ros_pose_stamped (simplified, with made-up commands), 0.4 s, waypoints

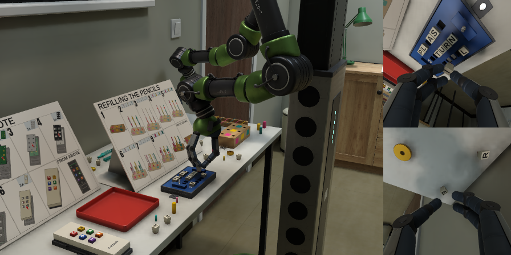R 581 -405 79, 32 -13 -94, 74 65 16, 18, tips 0 -18 146, 12 17 146, -12 17 147. L 173 229 78, -1 40 -92, -78 -57 -25, 6, tips 0 13 145, 12 -14 147, -12 -5 145. Base. Camera -381 1338 604, 44 -84 -31, -88 -47 1
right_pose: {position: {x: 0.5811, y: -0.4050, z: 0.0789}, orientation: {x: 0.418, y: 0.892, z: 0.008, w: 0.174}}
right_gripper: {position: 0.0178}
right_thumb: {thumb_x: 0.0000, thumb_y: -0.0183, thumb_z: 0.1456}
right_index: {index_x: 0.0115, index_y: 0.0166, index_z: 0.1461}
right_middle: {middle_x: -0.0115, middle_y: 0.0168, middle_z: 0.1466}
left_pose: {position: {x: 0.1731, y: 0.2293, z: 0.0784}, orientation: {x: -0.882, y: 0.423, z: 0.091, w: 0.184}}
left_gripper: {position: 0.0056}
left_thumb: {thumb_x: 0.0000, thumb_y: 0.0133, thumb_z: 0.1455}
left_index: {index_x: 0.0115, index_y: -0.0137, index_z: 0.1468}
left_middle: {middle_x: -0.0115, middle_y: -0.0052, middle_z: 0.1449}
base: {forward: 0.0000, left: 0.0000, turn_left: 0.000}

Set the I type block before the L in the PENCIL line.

right_pose: {position: {x: 0.5971, y: -0.4250, z: 0.0532}, orientation: {x: 0.377, y: 0.910, z: 0.021, w: 0.172}}
right_gripper: {position: 0.0177}
right_thumb: {thumb_x: 0.0000, thumb_y: -0.0185, thumb_z: 0.1455}
right_index: {index_x: 0.0115, index_y: 0.0165, index_z: 0.1461}
right_middle: {middle_x: -0.0115, middle_y: 0.0165, middle_z: 0.1467}
left_pose: {position: {x: 0.1710, y: 0.2166, z: 0.0557}, orientation: {x: -0.835, y: 0.520, z: 0.057, w: 0.169}}
left_gripper: {position: 0.0000}
left_thumb: {thumb_x: 0.0000, thumb_y: 0.0098, thumb_z: 0.1441}
left_index: {index_x: 0.0115, index_y: -0.0084, index_z: 0.1449}
left_middle: {middle_x: -0.0115, middle_y: -0.0053, middle_z: 0.1449}
base: {forward: 0.0000, left: -0.0001, turn_left: 0.000}
